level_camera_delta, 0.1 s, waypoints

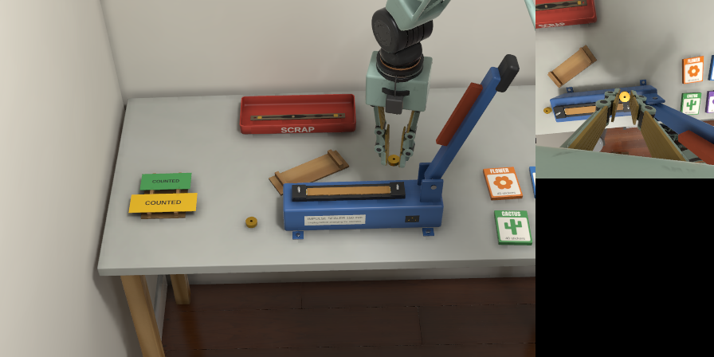R 196 1340 1342, 1 100 1, 97 0 -25, 25. Base. Camera 1486, -4 72 69, 100 5 0

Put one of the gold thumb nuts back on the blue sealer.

R503507460498447499494 B500500500
